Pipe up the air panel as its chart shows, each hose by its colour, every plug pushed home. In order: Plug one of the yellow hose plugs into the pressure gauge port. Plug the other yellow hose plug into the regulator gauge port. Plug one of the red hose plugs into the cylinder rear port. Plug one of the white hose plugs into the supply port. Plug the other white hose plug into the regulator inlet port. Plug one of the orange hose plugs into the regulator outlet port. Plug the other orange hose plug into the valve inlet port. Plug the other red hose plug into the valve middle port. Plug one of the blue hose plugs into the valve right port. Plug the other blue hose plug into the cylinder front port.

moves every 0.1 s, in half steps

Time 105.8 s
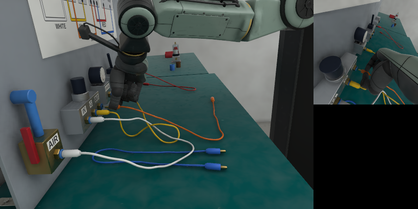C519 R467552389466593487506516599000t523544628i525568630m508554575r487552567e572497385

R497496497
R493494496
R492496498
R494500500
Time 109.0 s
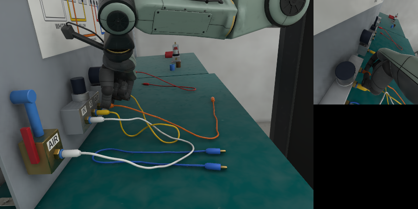C519 R461551389471595487508516598000t520545627i525568631m508554575r487552567e564495383

R494498500t499499500i499501500
R494494498t500499500i500501500
R501488498t501499500i500501500
R519470499500502500500t501497500i500502500
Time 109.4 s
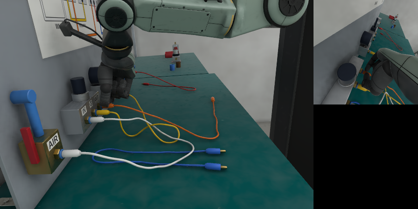C519 R461548389471595487508516598000t520544628i524571631m508554575r487552567e563495383

R541456504500506500500t500498500i500500499
R570464519502518501500t501495500i500504499m500499505r500498505
R592482534504530501500t501492501i499507499m500498509r500497507
R599504545503538503500t502493501i499506500m500499510r500497508
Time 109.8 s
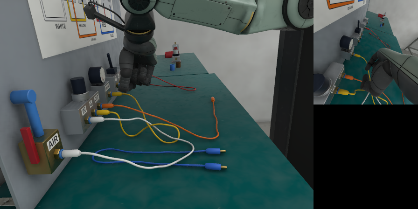C519 R478542394468594494524515596008t521537628i524576630m508553582r487549572e574497385

R600518551503544503500m500499508r500499507
R600522551506546502500m500500505r500500506
R600522551506546502500m500500503r500500504
R599524553506546500500m500500502
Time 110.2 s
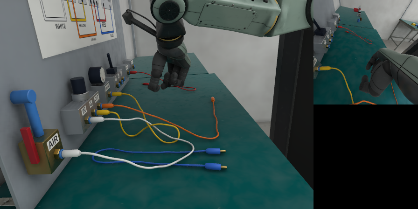C519 R500546407465593508555513582011t522535628i523578630m508552588r487548579e588498389

R599524553506546500500
R599522553506548500500
R600522551506546500500
R598524550507546498500
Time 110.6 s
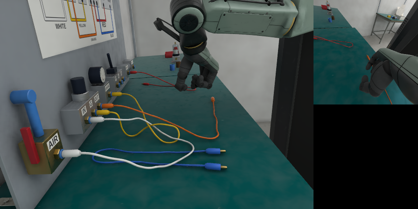C519 R522551419470593523580511559011t522535628i523578630m508552589r487548579e601498390

R597524552507546498500
R595524552507546498500
R590528548507542498500
R569536535505532497500
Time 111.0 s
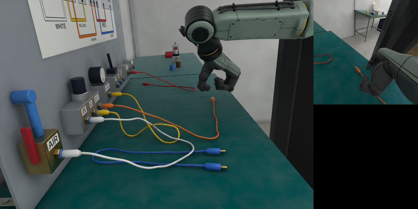C519 R542557430481592535595508531011t522535628i523578630m508552589r487548579e609496387

R544540521505522497500
R520526510
R505508504501504498500
hold
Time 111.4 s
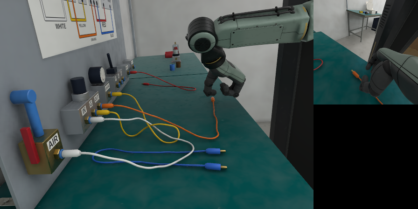C519 R546562432484591538597507523011t522535628i523578630m508552589r487548579e610496385

hold
R494514519t501498500i500502500
R487528538502504501500
R487532536t500498500
